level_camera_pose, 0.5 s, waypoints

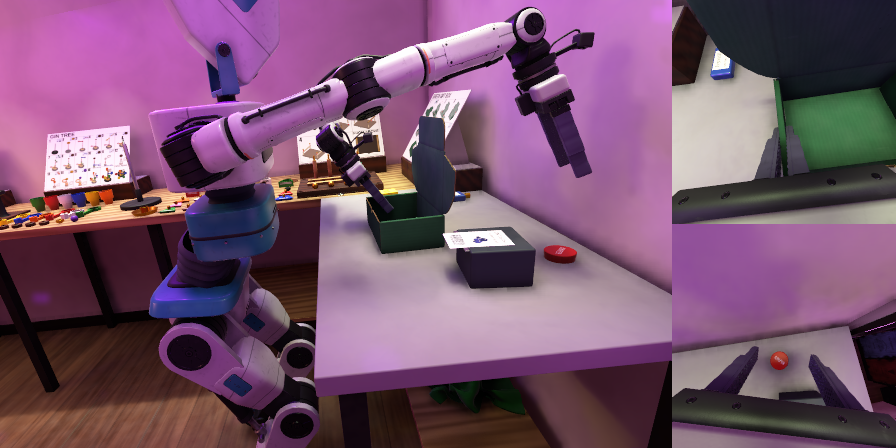R 432 153 664, 38 92 -11, -27 0 -96, 90. L 121 304 997, 57 82 3, 5 0 -100, 9. Base. Camera 1170, -3 32 95, 99 10 0
R608538416538592489473500404090 L530576499557582503505500400009 B500500500

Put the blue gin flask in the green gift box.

L530573499557582503506500400026
